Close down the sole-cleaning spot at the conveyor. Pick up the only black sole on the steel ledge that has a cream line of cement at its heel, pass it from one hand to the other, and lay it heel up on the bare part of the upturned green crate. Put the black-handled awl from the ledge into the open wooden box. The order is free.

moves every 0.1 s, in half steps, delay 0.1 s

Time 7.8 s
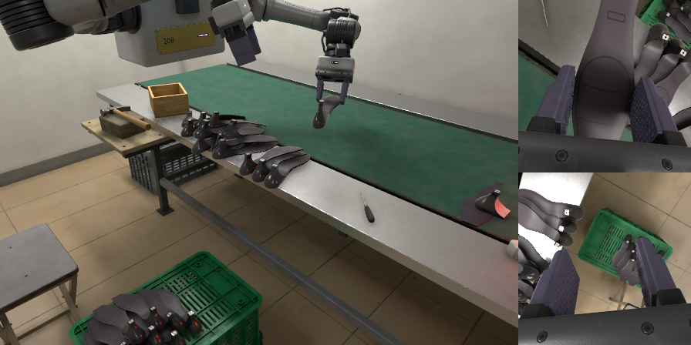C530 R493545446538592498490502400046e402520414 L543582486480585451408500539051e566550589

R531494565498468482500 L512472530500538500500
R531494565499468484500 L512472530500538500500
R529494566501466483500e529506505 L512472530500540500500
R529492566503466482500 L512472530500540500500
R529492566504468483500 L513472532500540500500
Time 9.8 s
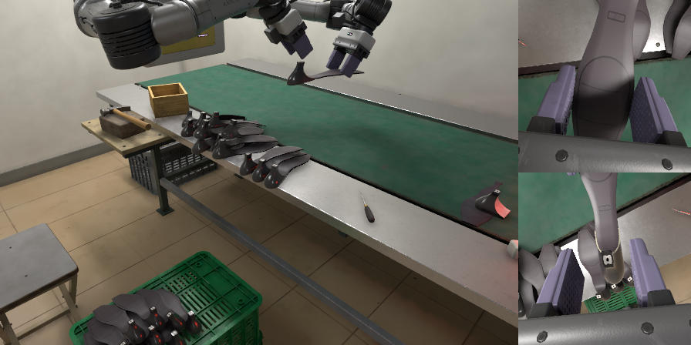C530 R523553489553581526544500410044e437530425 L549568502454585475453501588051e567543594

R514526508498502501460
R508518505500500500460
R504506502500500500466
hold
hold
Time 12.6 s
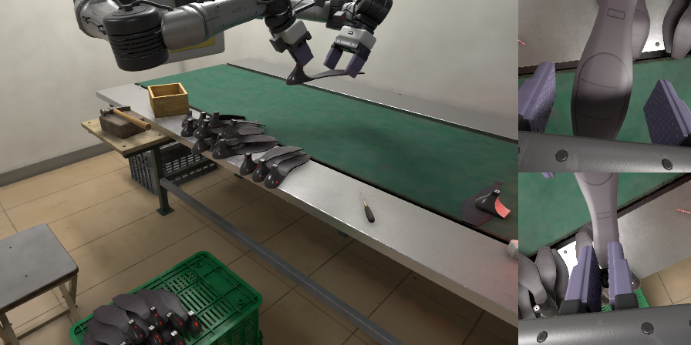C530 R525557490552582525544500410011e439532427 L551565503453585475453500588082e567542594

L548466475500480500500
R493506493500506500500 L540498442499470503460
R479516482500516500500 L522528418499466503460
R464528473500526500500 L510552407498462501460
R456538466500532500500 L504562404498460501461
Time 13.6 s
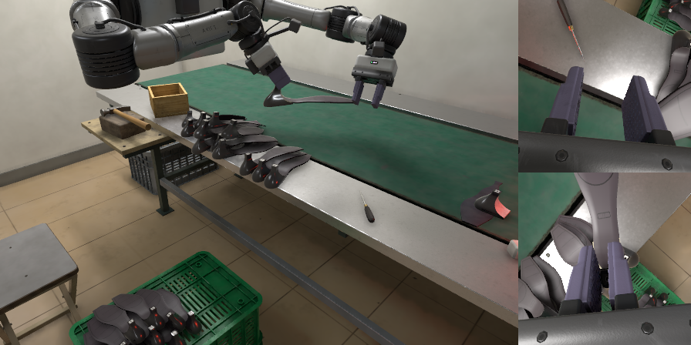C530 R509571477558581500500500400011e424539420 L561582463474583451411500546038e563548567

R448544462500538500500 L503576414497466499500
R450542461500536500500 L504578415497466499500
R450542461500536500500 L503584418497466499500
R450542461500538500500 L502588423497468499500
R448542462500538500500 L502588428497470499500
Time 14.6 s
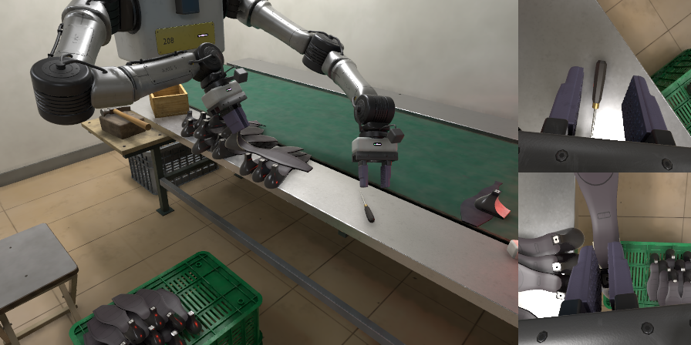C530 R481594456545581463436500423011e401555417 L563618431498582443400500503038e542563534

R449542463500538500500 L501500502
R446542463500538500500
R446542463500538500500
R446542463498536501500
R446542463498536501500
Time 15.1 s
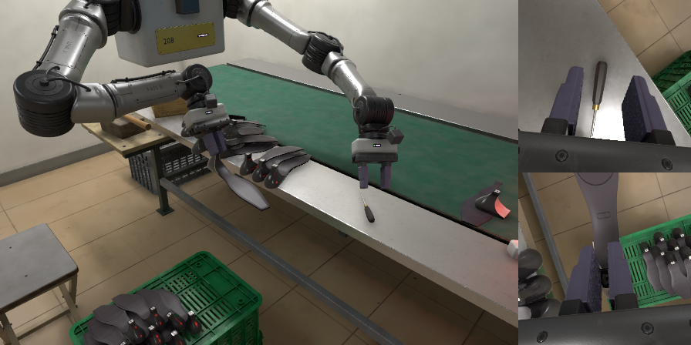C530 R468605447530581450414500449011e390561419 L563618431499582443400500502038e543563535

R446542463500538500500
R445542464500538500500
R446542465500538500500
R447542464500538500500
R452536468500534500500
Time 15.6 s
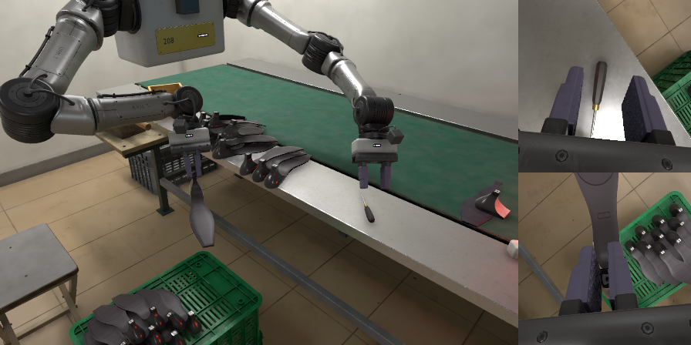C530 R453617437511581443402500482011e380565421 L563618431499582443400500502038e543563535

R461528475500526500500
R476518484500516500500
R491508494500508500500
hold
hold
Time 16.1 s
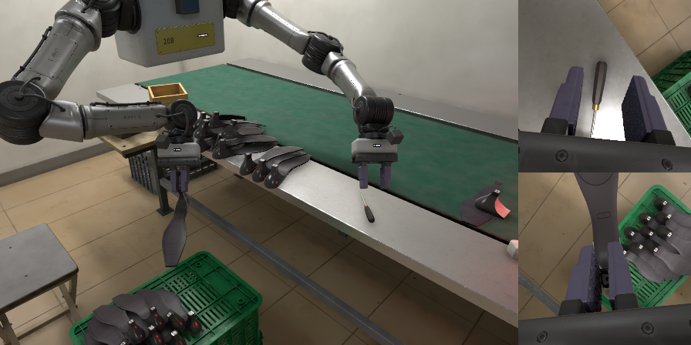C530 R448621433503581442400500495011e376566422 L563618431499582443400500502038e543563535

hold
L499526498
R500500500 L498552497
L495566496
L495562496500500500462
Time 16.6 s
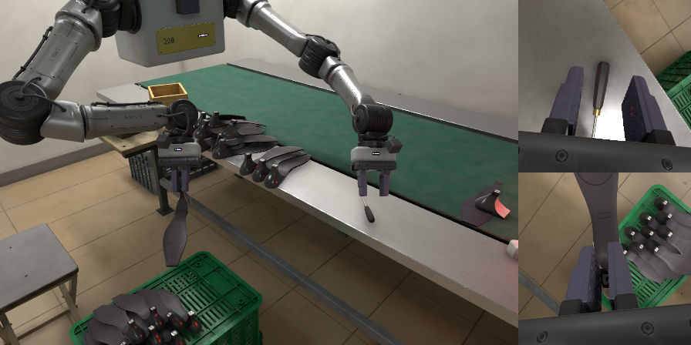C530 R448621433503581442400500495011e376566422 L563626430499582443400500502038e538566531

L499554498
L502542499
L500524500
hold
hold
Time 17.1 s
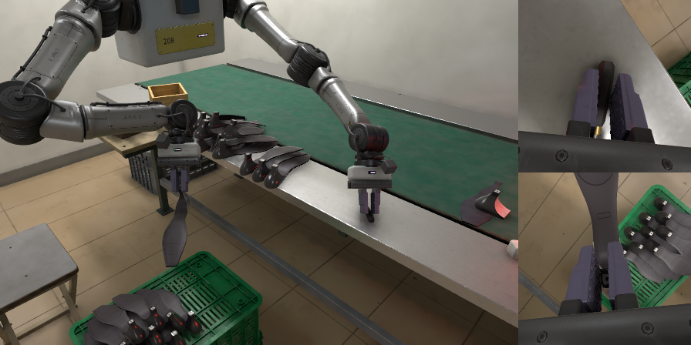C530 R448621433503581442400500495011e376566422 L562635430498582443400500503013e531569527

hold
hold
hold
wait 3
L504468507
L508436516
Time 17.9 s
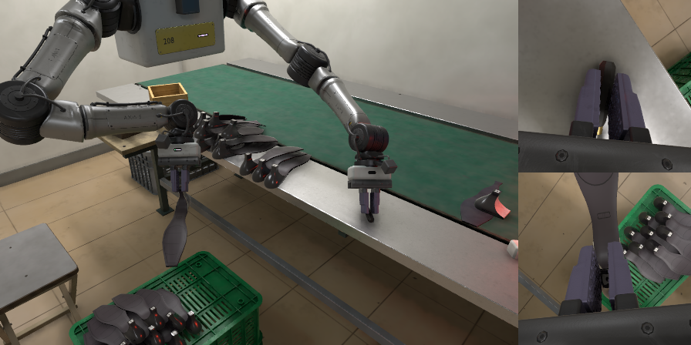C530 R448621433503581442400500495011e376566422 L562635430499582443400500502012e531569527

L515412531
L514404541498502501500
L514408557499508503500
L518418574501512502500
L522436588503516501500
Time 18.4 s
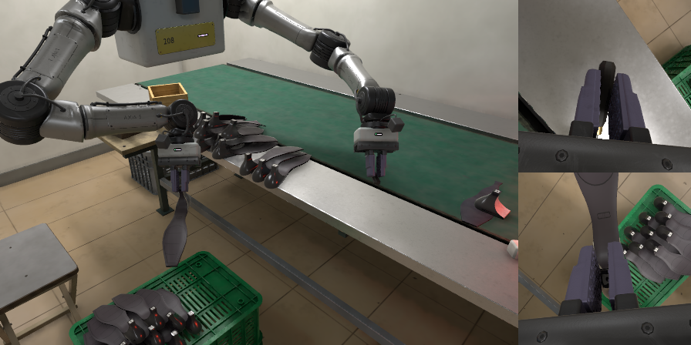C530 R448621433503581442400500495011e376566422 L566612441497582442400500505012e550562544

L522446597503520501500
L524458603501522502500
L528462605501522502500
L530468606503522501500
L532468605502520499500
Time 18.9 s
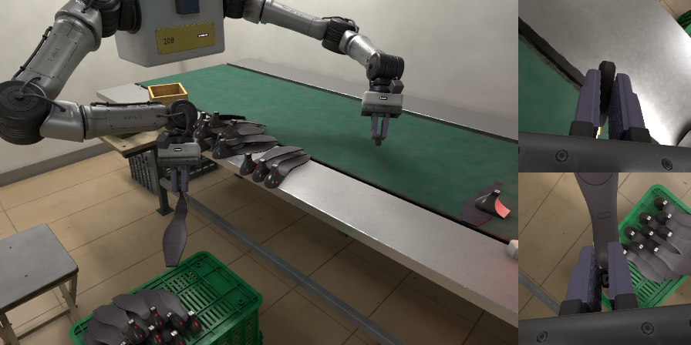C530 R448621433503581442400500495011e376566422 L572599467487582445403500522012e562556570

L534470604502520499500
L537468604501520502500
L537470604501520502500
L538470603500518500500
L538472603502518499500
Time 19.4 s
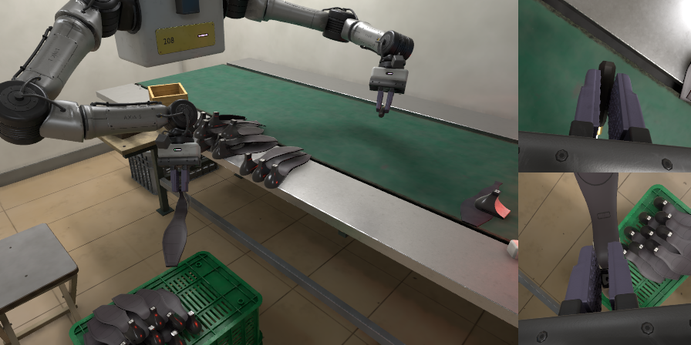C530 R448621433503581442400500495011e376566422 L581591494478583449408500539012e565551593

L538472599503518501500
L532476582503514501500
L524482561500510500500
L513492532500506500500
L505498511
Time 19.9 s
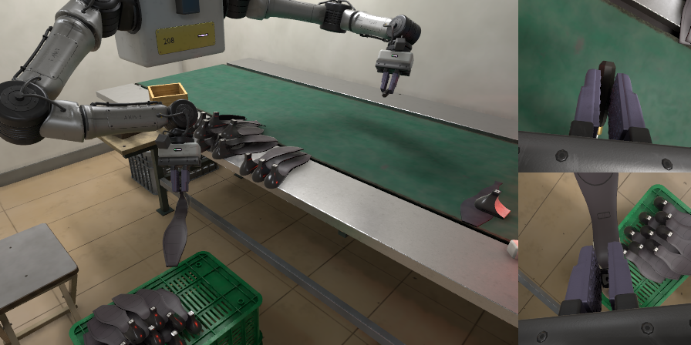C530 R448621433503581442400500495011e376566422 L590585516472584453414500550012e564546610

hold
hold
hold
B500498504
B500493511
B500488520
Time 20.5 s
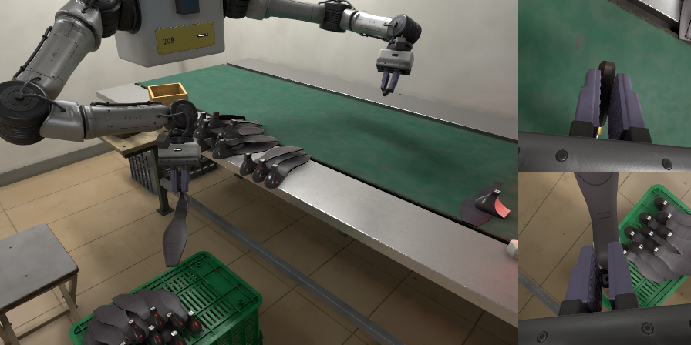C530 R448621433503581442400500495011e376566422 L590585516472584453414500550012e564546610

B500482528
B499477535
B498472543
B497467550
B495462557
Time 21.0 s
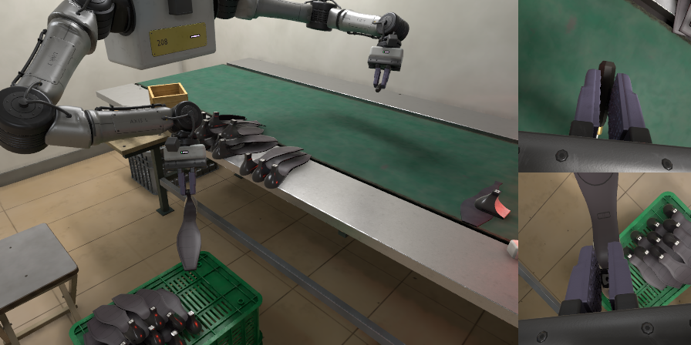C530 R455621429510581443402500482011e387566407 L585585529479584450408500539012e544546620

B493457562
B491453568
B487449573
B483446577
B479444580
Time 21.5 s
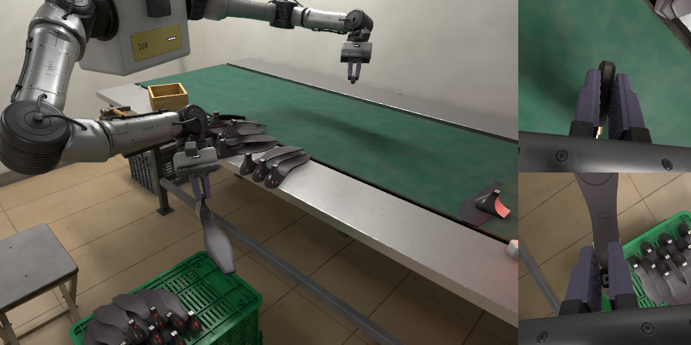C530 R465621425524581447409500459011e404566386 L566585553491584446401500515012e502546632

B475443583
B471443585
B467443586
B463445586
B459449585
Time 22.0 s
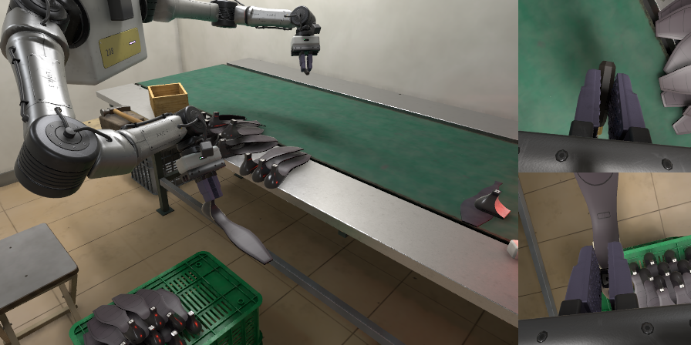C530 R469621426539581457426500433011e422566371 L527585580508584446401500484012e441546636

B457453584
B457456582
B457461578
B456466575
B458471571
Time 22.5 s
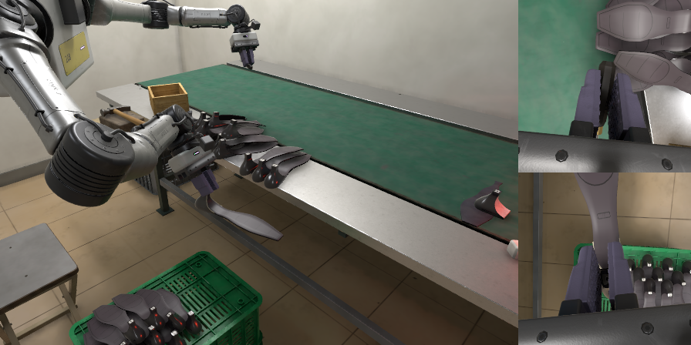C530 R465621435550581470449500414011e436566369 L475585599524584451410500456012e376546628

B461476566
B464481560
B468485553
B472488547
B476491540
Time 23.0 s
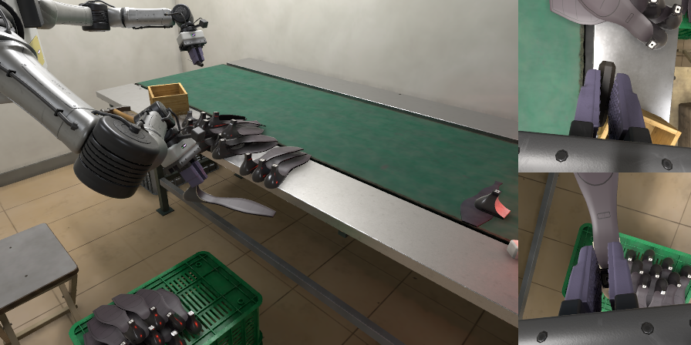C530 R457621446555581482469500405011e443566376 L429585608534584457422500437012e329546616

B480493532
B485495524
B491497516
R503498501 B496499508
hold
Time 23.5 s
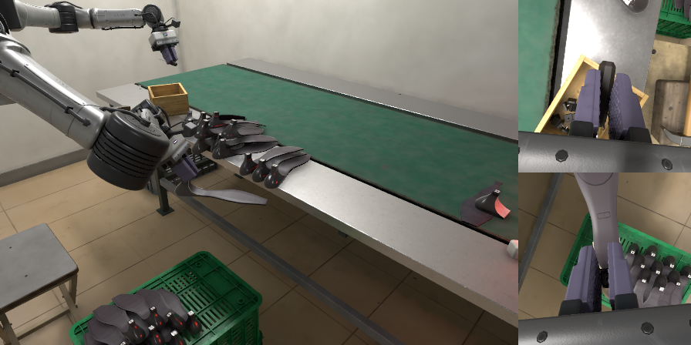C530 R452621452557581488479500402011e444566380 L409585610538584461429500430012e312546610

hold
hold
hold
hold
hold
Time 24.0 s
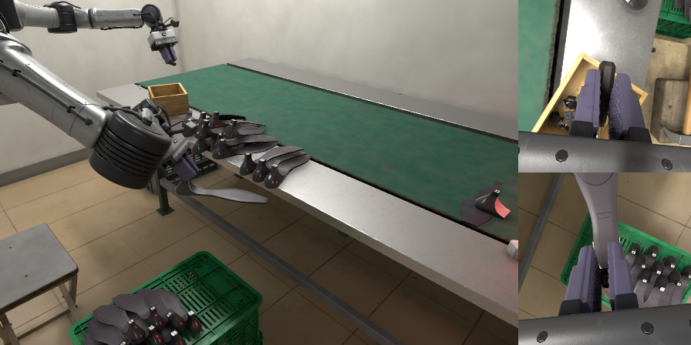C530 R452621452557581488479500402011e444566380 L409585610538584461429500430012e312546610

L496518505507500507500
L493538507514500515500
L489556509521498518500
L487566513524498523500
L485574514525498525500
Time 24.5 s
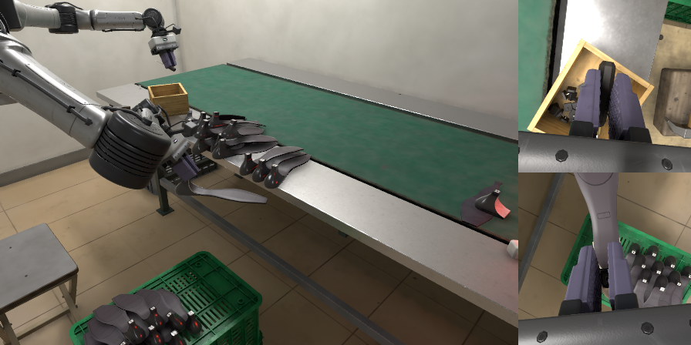C530 R452621452557581488479500402011e444566380 L408594612530591471429500429012e315547610

L489582512525498525500
L492594510524500523500
L493598507522500520500
L495586503517500516500
L497570502512500511500
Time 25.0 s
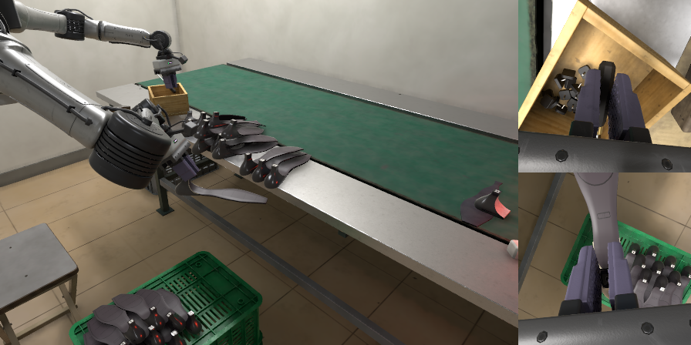C530 R452621452557581488479500402011e444566380 L405617615510599490430500429012e322554607

L499552503
L500538500501500502518
L500520500
hold
hold
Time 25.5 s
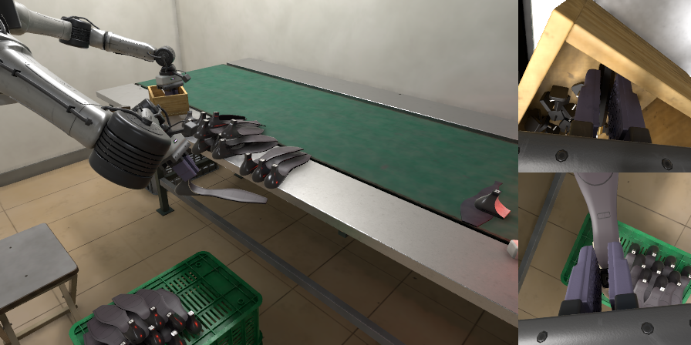C530 R452621452557581488479500402011e444566380 L405628615506600494430500429012e325558606

hold
hold
hold
hold
R491524520500508500500 L500472500
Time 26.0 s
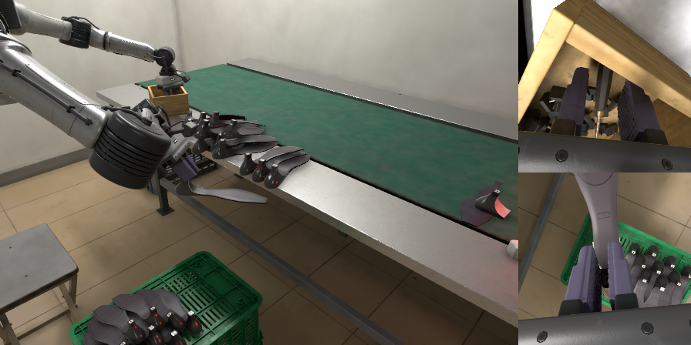C530 R452621452557581488479500402011e444566380 L405628615506600494430500429030e325558606

R480550540500516500500 L500442500
R470570561500522500500 L500414504502500499500
R467578568499526498500 L499402506501500497500
R465582569499528498500 L499398503495500496500
R464584567500528500500 L497398502491500494500e480456513
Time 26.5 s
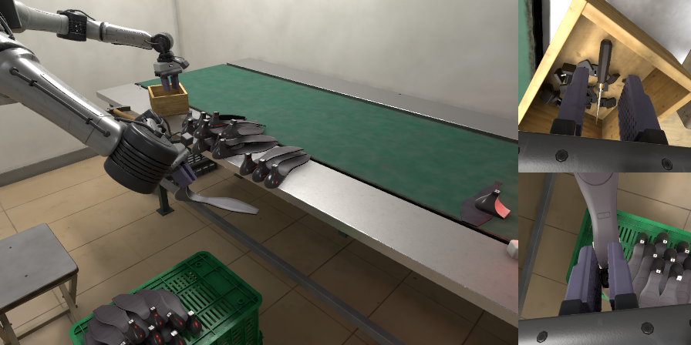C530 R446636464554581477462500408011e441583401 L405609615508600494430501429030e321549609

R465584569500526500500 L494398506489500490500
R465584569502526499500 L493396507488500489500
R466586563502524499500 L494396506487500487500
R471592556500522500500 L494398506487500487500
R476600545500518500500 L493398507487500487500
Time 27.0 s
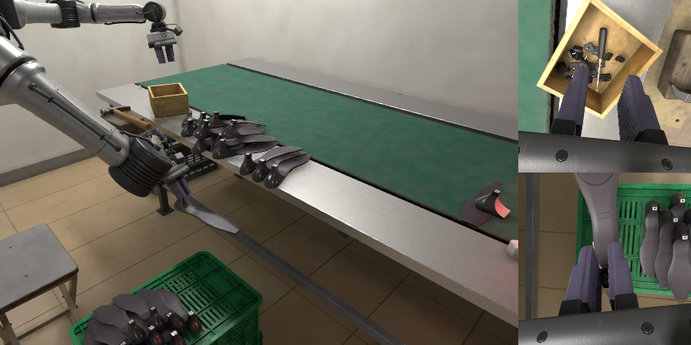C530 R437659482547581465441500419011e428598424 L403582617517597484430501429030e314540611

R482602535500514500500 L493398507487500487540
R490588518 L493398507487500487540
R498566504 L494402506486500490540
R503536498 L496420505489500490540
R503512498 L499442503493502493540
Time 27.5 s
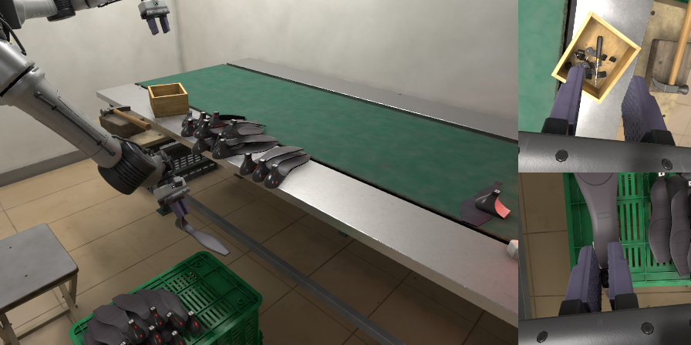C530 R434682488544581461434499425011e418605435 L401555618528592473430500428047e311533612

L498468501495500496540
L500490500497500499534
hold
hold
hold
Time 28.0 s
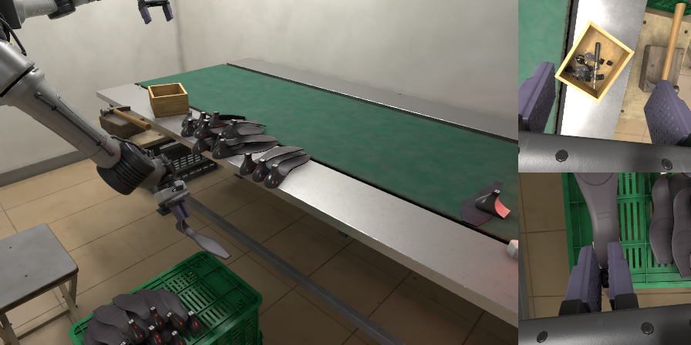C530 R434682488544581461434500425011e418605435 L401550619530591470430500429092e312532612

hold
R500500500
R500506500 L500508500
R500518500e504514502 L500520500e497512499
R500532500e506532501 L498532501e498528501
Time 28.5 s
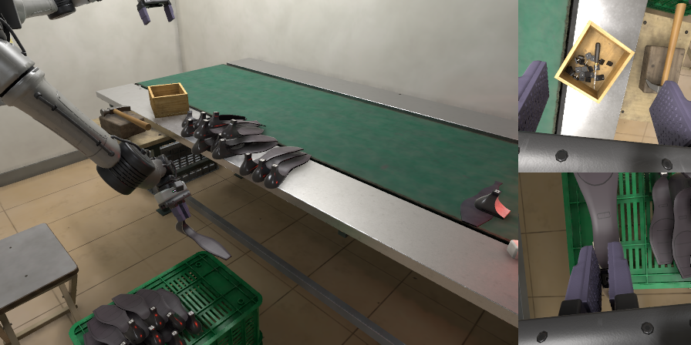C530 R434684488544581461434500425011e418606435 L401552619530591470430500429094e311533612

R499544498e503544501 L498544501e498542501
R499552498e495546503 L500552500e497546499
R500552500e493546504 L500554500e497546499
R498546501e497544502 L500546500e500544500
R501540502e500542500 L500540500e500542500
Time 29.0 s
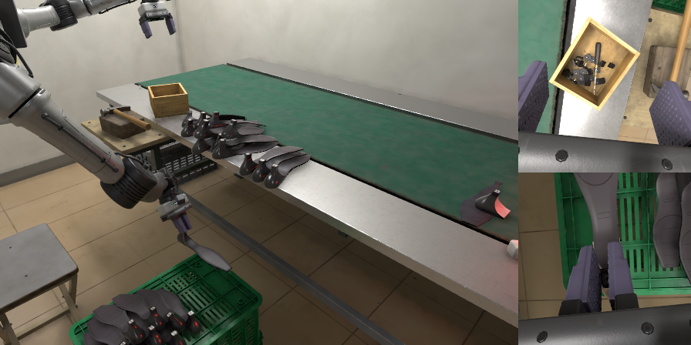C530 R434697488544581461434500425011e417617436 L401564619530591470430500429094e311545612

R501540502e503542501 L502540499e500542500
R500542500e502544499 L500542500e500544500
R500542500e500544500 L500544500e500544500
R500542500e500542500 L500542500e500544500
R500540500e500542500 L500540500e500542500
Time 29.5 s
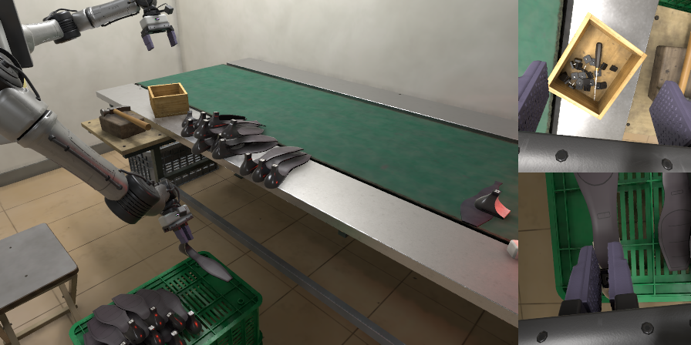C530 R434708488544581461434500425011e417629436 L401576619530591470430500429094e311556612

R500540500e500542500 L500540500e500542500
R500540500e502540499 L500540500e500540500
R500538500e503540498 L500538500e500540500
R500528500e507538496 L500528500e503536501
Re506522494 L500514500e503522501
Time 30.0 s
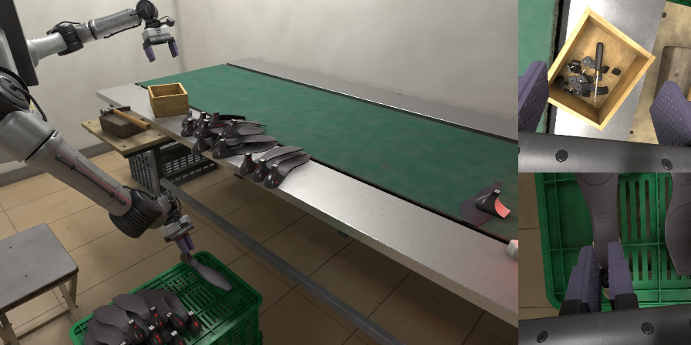C530 R434718488544581461434500425011e418640435 L401585619530591470430500429094e311567612

hold
R503500501
hold
hold
R497530499
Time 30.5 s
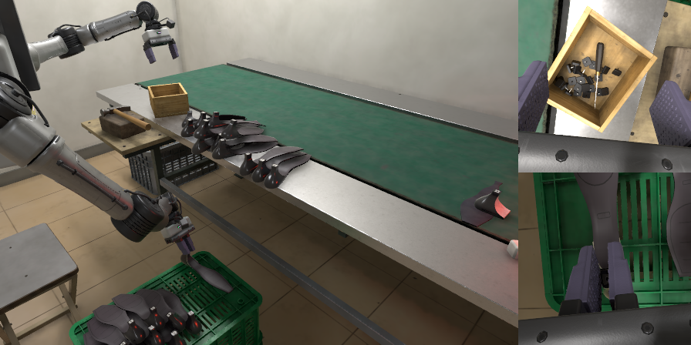C530 R434718488544581461434500425011e418640435 L401586619530591470430500429094e311567612

R497560499501500497500
R496576500
R497570502
R498556501
R501538502500500500525
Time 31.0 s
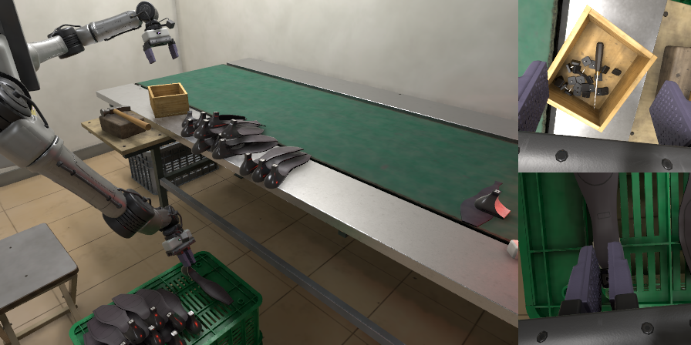C530 R433735488545580461434501425011e408644444 L401586619530591470430500429094e311567612

R502520499
R500506500
hold
hold
hold
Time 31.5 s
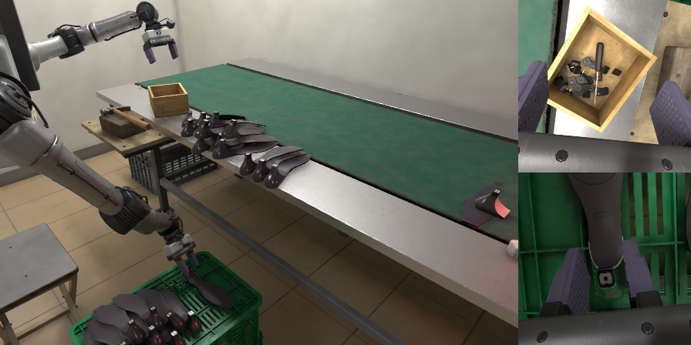C530 R433737488545580461434500425036e406644447 L401586619530591470430500429094e311567612

hold
hold
L500500500
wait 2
R496470505500500500540
R490434511500500500540
